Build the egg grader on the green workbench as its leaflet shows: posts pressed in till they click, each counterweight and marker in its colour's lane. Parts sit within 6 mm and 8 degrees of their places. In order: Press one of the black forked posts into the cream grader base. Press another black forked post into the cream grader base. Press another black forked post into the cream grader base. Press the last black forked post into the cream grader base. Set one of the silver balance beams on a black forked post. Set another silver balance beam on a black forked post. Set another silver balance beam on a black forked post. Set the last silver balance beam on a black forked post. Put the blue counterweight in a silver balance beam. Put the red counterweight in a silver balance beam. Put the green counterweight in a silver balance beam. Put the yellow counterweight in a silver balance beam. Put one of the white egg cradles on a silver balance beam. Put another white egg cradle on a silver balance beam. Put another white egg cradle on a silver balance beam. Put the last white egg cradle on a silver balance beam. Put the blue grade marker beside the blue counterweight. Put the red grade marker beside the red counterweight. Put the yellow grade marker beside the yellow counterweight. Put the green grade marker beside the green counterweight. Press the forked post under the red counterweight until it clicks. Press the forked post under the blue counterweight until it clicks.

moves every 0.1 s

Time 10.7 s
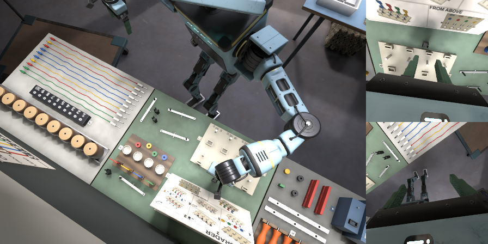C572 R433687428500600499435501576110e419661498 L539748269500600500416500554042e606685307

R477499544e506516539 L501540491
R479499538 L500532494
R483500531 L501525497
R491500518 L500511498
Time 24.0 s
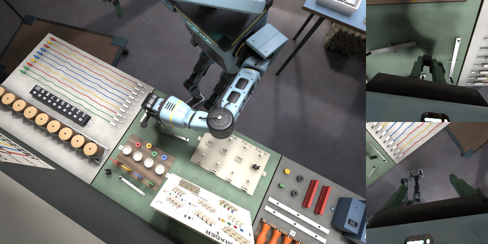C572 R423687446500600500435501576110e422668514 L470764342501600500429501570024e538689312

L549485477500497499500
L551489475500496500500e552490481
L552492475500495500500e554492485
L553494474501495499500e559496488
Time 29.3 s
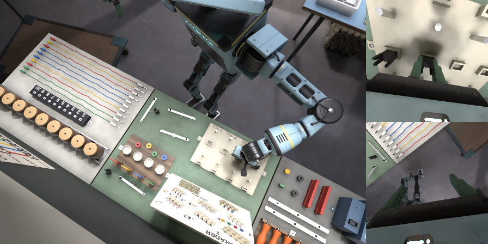C572 R423687447500600500435501576110e422668514 L572773293501600500413501550024e637694326

L501503501
L501500501
L500498501
L500497500
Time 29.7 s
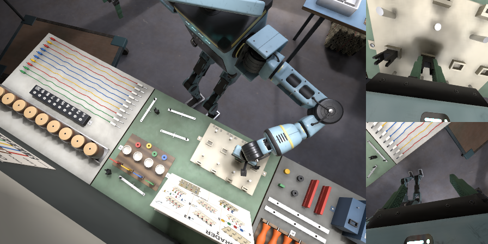C572 R423687446500600500435500576110e422668514 L572772293502600500413501550024e637694326

hold
hold
L500494500
L500487500
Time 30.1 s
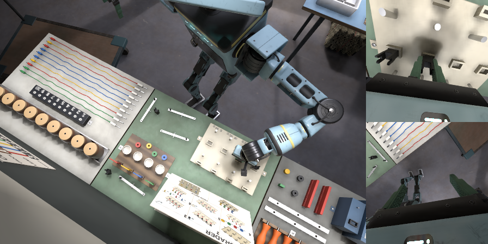C572 R423687446500600500435500576110e422668514 L572770293502600500413501550024e637693326

L500485501
L500487501
L500493500
hold
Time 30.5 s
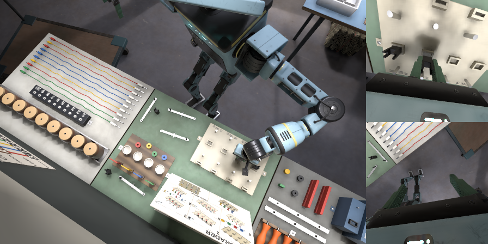C572 R423687446500600500435500576110e422668514 L572766293502600500413501550024e638693327

hold
L500500500
hold
L501504501498500501500
L501508502497501502500
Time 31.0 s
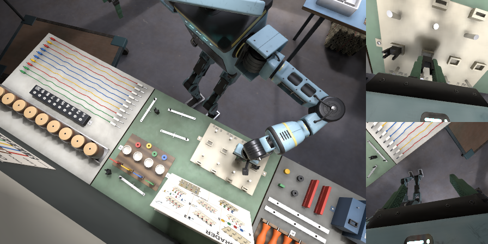C572 R423687446500600500435500576110e422668514 L572767293501600499413502550024e639693327

L500508502
L499506500
L500505500
L500504500
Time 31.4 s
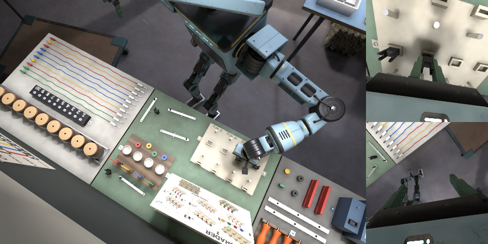C572 R423687446500600500435500576110e422668514 L572770293500600498414501551024e639693328

hold
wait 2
L500504500
L500507500
L500512500
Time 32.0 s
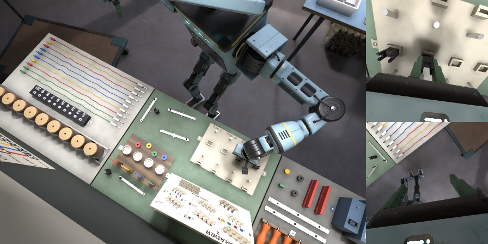C572 R423687446500600500435501576110e422668514 L572770293500600497414501551024e639693328

L500517500
L501521500
L501522501
L502519502
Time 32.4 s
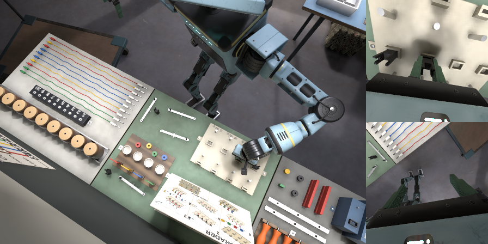C572 R423687447500600500435501576110e422668514 L572773293500600497414501551024e638693327

L501514502
L502504502
Re500499500 L502495502e504504504
L501493502
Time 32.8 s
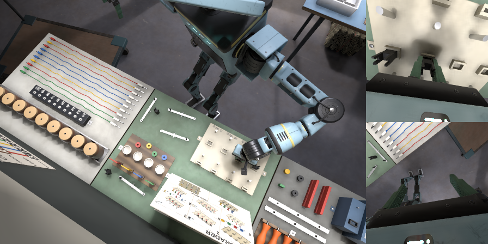C572 R423687446500600500435500576110e422668514 L572772293500600498414501550024e638694327

hold
hold
hold
L500500500
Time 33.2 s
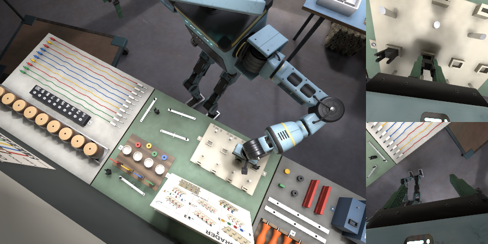C572 R423687446500600500435500576110e422668514 L572771293500600498414501551024e639694328

hold
L500502500
L500507500
L500511500
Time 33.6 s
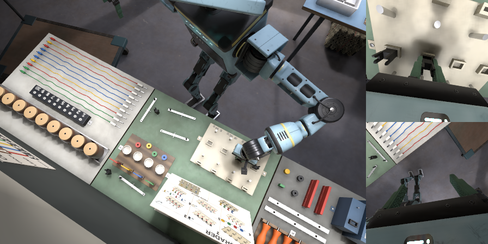C572 R423687446500600500435500576110e422668514 L572772293500600498414501551024e638694327

L500513500
L500514500
hold
hold
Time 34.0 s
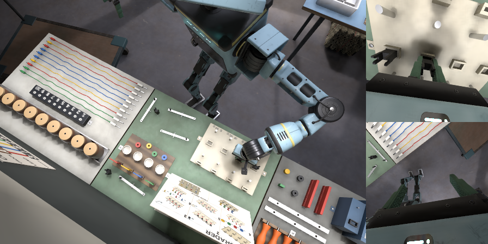C572 R423687447500600499435501576110e422668514 L572773293499600498414501550024e638694327

hold
hold
L501508500
L501503500
L500500500
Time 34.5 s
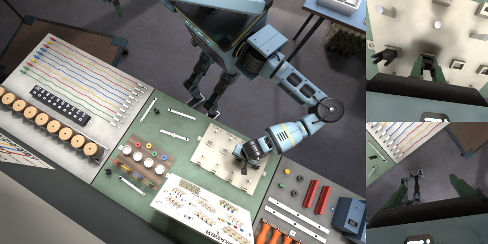C572 R423687446500600500435500576110e422668514 L572773293500600498414501550024e638694327

L500497500
hold
hold
hold
L500500500
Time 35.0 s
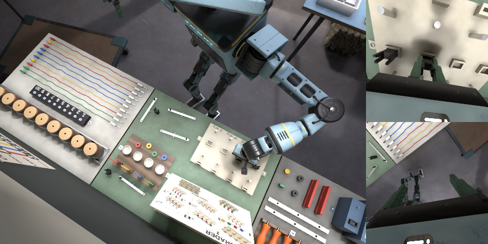C572 R423687446500600500435500576110e422668514 L572772293500600498414501551024e638694327

L500499500
L500494500
L500488500
L500487500
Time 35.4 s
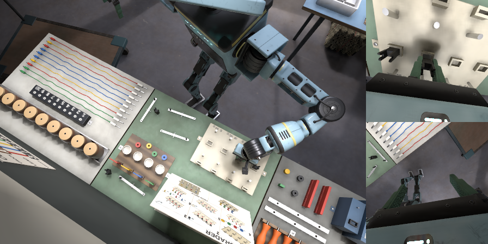C572 R423687446500600500435500576110e422668514 L572769293500600498414501550024e639694328

L500488500
L500493500
hold
hold
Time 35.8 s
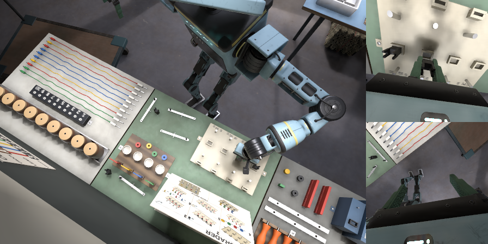C572 R423687446500600500435500576110e422668514 L572766293500600497414501550024e640694329

L500506501500499500500
L501511502
L501510501500499501500
L500506500
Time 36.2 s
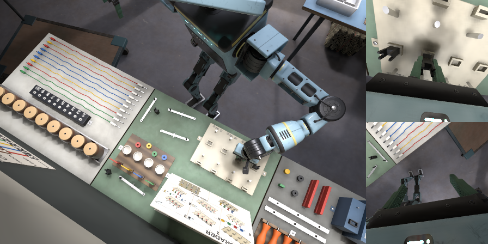C572 R423687446500600500435500576110e422668514 L572769294499600498413501549024e639694328

L500504500
L500504500
L500503500
hold
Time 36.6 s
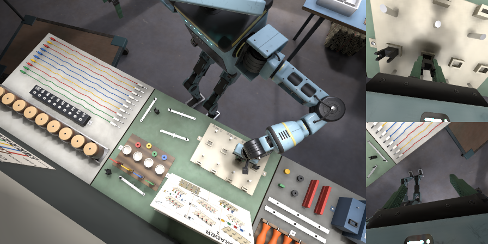C572 R423687446500600500435500576110e422668514 L572771294499600498413500549024e639694328

hold
L500503500
L500507500
L500510500
L500510500
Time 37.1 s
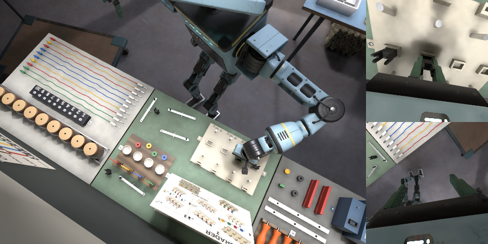C572 R423687446500600500435500576110e422668514 L572773294499600498413500549024e639693327

L500513500
L500517500
L500518500
L500516500
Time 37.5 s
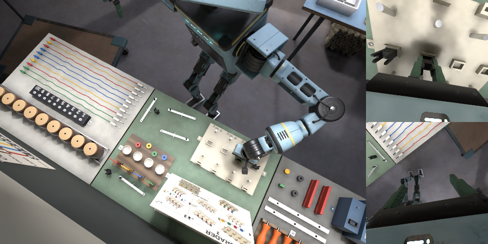C572 R423687447500600499435501576110e422668514 L572773294499600497413500549024e638693327

L500508500
L500499500e501504503
L500497500
L500497500500500500500
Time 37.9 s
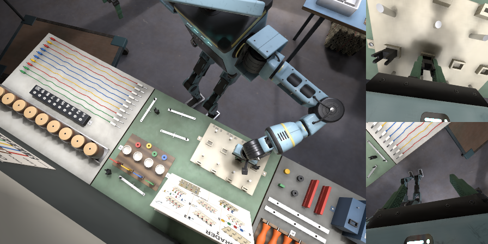C572 R423687446500600500435500576110e422668514 L572773293499600498413500549024e639694328

hold
hold
L500505499
L500510499
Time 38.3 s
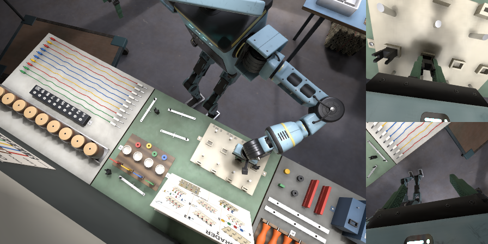C572 R423687446500600500435500576110e422668514 L572773293499600498413500549024e639694328

L500513500
L500517500
L501518500
hold
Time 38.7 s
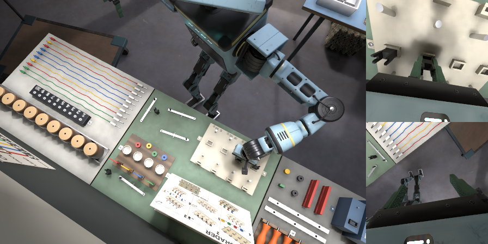C572 R423687447500600499435501576110e422668514 L572773293499600498413500549024e638694327

hold
hold
L500511500
L500504500
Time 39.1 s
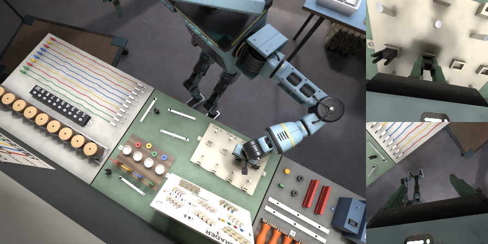C572 R423687447500600500435501576110e422668514 L572773293499600498413500549024e638694327

L500500500
L500498500
L500497500
hold
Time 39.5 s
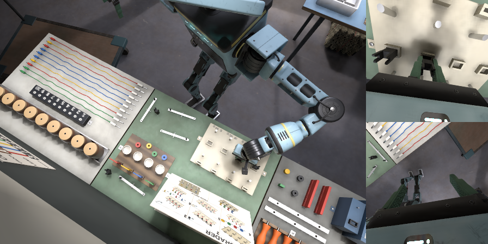C572 R423687446500600500435500576110e422668514 L572772293499600498413500549024e639694328

hold
hold
L501498501499500500500
L502497503497499500500
L503497506495499502500
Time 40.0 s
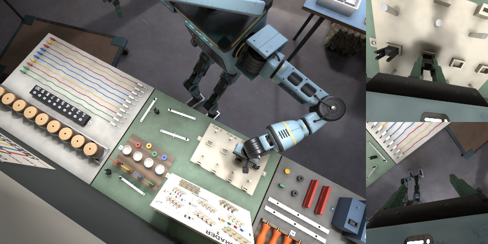C572 R423687446500600500435500576110e422668514 L573771294499600495413501549024e640694329

L505498508494500504500e515504517
L507501511492501505500e518506522
L507503513492500505500e517506524
L506506510493500504500
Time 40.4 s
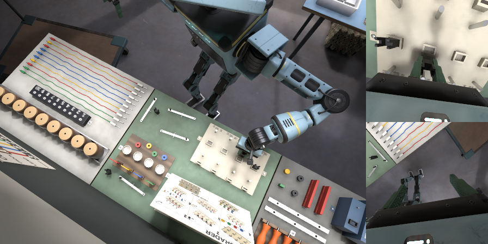C572 R423687446500600500435501576110e423668514 L576772299492598484413501549024e647696338

L504510507495500502500
L501509503
L500507501
L500505499
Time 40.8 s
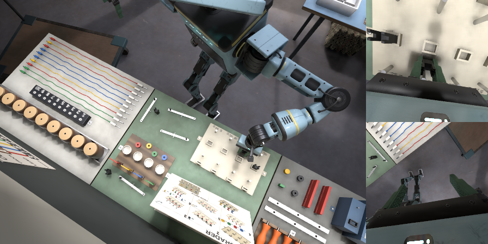C572 R423687446500600500435500576110e422668514 L576775300491598480413501549024e648696340

L500503500
hold
hold
L501502500500500500516
hold
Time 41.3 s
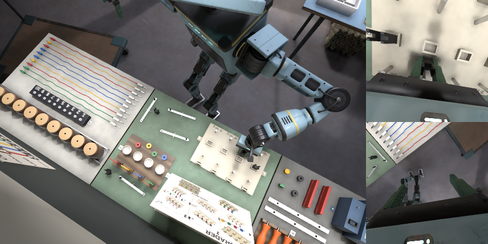C572 R423687446500600500435500576110e422668514 L576775300490598480413501549025e648696340

hold
hold
L498497502502500499500
L498488502505500498500
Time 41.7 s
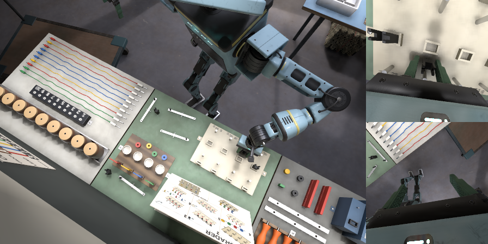C572 R423687446500600500435500576110e422668514 L577775300491598481413501548040e648696340

L500478501508500496500
L501471502512501494500
L501471502512501494500
L500477502509500495500
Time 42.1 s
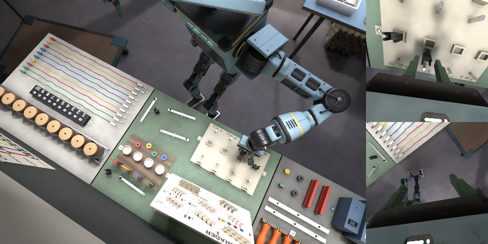C572 R423687446500600500435500576110e423668514 L577764301498600496413500549040e646694336

L500485501505500497503e496502494
hold
hold
hold
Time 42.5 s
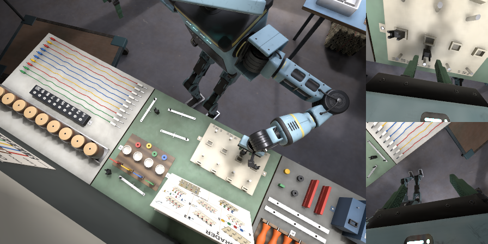C572 R423687446500600500435500576110e423668514 L577760301501600500413501549043e645695335

hold
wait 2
L500509500
L500518499
L501521499
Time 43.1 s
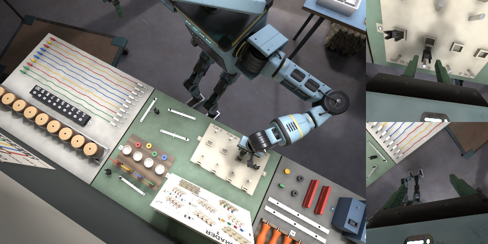C572 R423687446500600500435500576110e423668514 L577763301501600500413501549043e644694334

L501519499
L500515500
L499510500
L500506500
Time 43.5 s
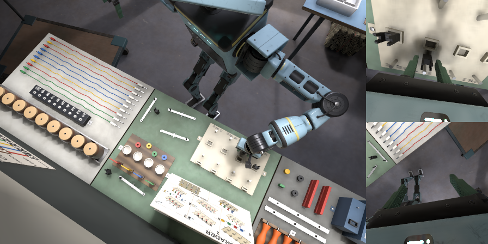C572 R423687446500600500435500576110e423668514 L577771301501600500413501549043e643694333

L501503500
L500501500
hold
L500500500500500500460
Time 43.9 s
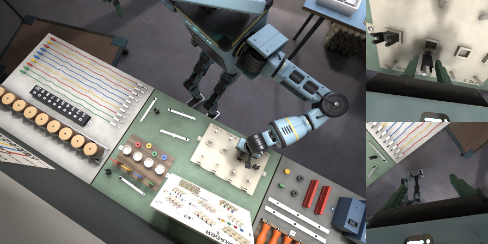C572 R423687446500600500435500576110e423668514 L577771301501600500413501549043e643694333

L500500500500500500460
L500500500500500500461
hold
L500498499
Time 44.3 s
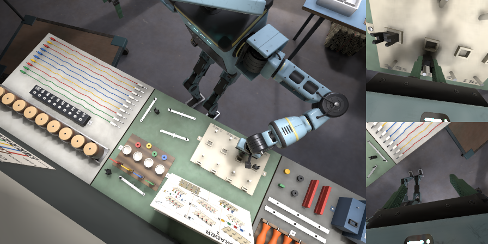C572 R423687446500600500435500576110e423668514 L577771301501600500413501549024e643694333

L499488498
L496477494e502503501
L491478486
L488486480
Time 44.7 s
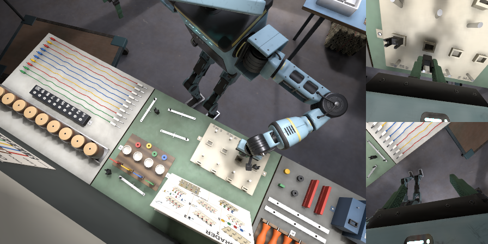C572 R423687446500600500435500576110e422668514 L574763296501600500413500549024e642694332

L489499482
L494510490
L498510497
hold
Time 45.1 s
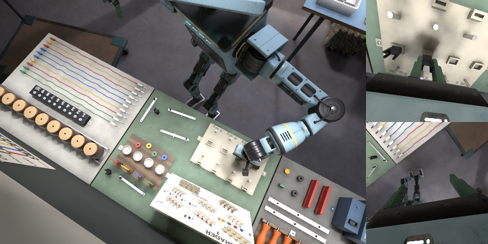C572 R423687446500600500435500576110e422668514 L572766293501600501413501549024e638693327

hold
hold
L501503500
L501506500
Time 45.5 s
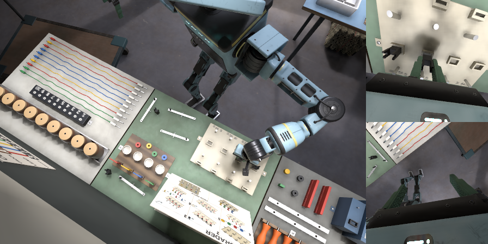C572 R423687446500600500435500576110e422668514 L572767293501600500413501549024e638693327

L501506500
L500506501
L500506501
L500505500
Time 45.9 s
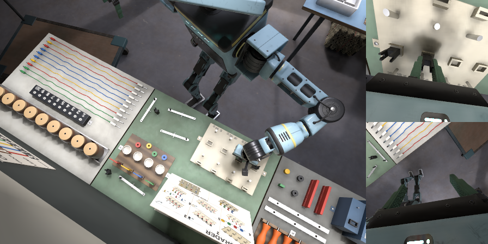C572 R423687446500600500435500576110e422668514 L572769293501600500413501549024e638693327

L500503500
hold
hold
L500504500
L500508500
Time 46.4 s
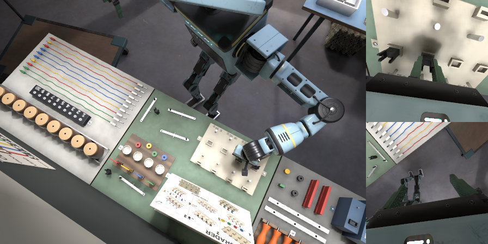C572 R423687446500600500435500576110e422668514 L572770293501600500413501549024e638693327

L500510500
L500510500
L500513500
L501515500
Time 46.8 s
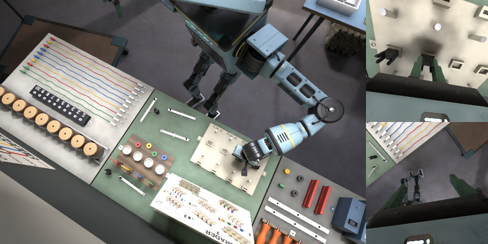C572 R423687447500600499435501576110e422668514 L572771293501600500413501549024e637693326

hold
hold
L501514501
hold
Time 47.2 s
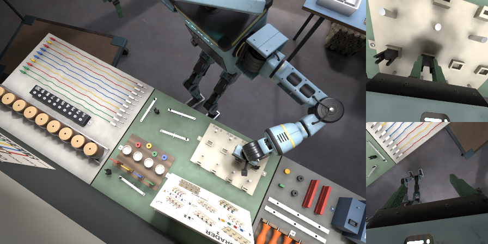C572 R423687447500600500435501576110e422668514 L572772293500600500413500549024e637693326

hold
hold
L501508501
L501504501
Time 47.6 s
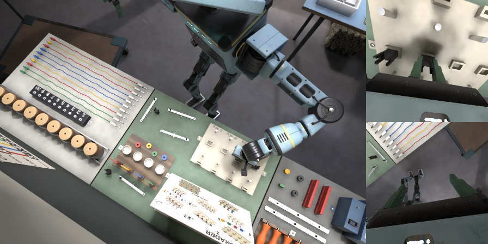C572 R423687447500600500435501576110e422668514 L572772293500600500413500549024e637693326

L501500501
L500498501
L500497501
hold
hold
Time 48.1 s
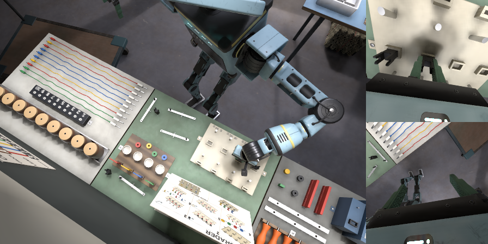C572 R423687446500600500435500576110e422668514 L572772293500600500413500549024e637693326

L500497501501501500516
hold
hold
hold
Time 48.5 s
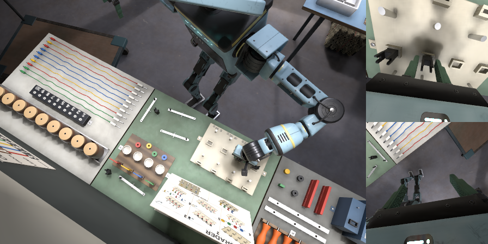C572 R423687446500600500435500576110e422668514 L572771293500600501413500550040e638693326

L500493500
L500480500
L496466502
L490455506e501501503
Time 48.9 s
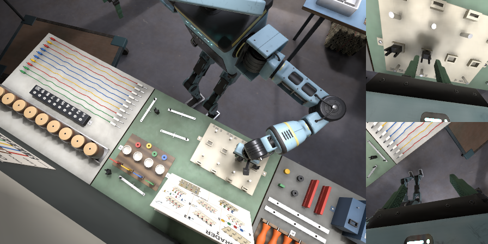C572 R423687446500600500435500576110e422668514 L572763293500600500413500550040e639693328

L481454512e495501496
L470460518500501499500
L460470523500502499503
L453480528501502500500
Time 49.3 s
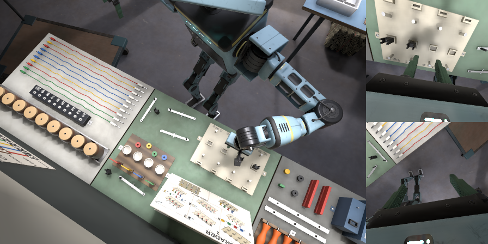C572 R423687446500600500435500576110e423668514 L557745302501600500414501551043e633691322

L448487531501502500500
L447493533500502500500
L446497533500502500500e448484471
L446499533501503500500e444484475
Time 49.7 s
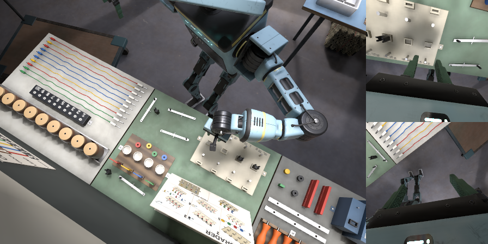C572 R423687446500600500435500576110e422668514 L534742316502600500416502554043e613686309

L446499532
L447500532501502501500
L446499532500503501500
L446499532500503501500
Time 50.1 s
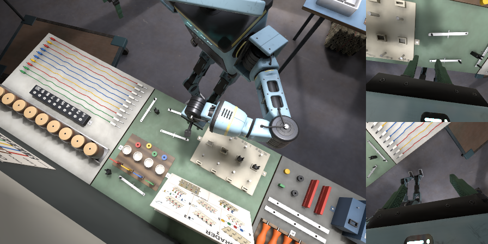C572 R423687446500600500435500576110e422668514 L514742328502600500418502557043e585681302

L447499532e436490502
L447500533501502500500
L447502532500503500500
L447506532500503500500
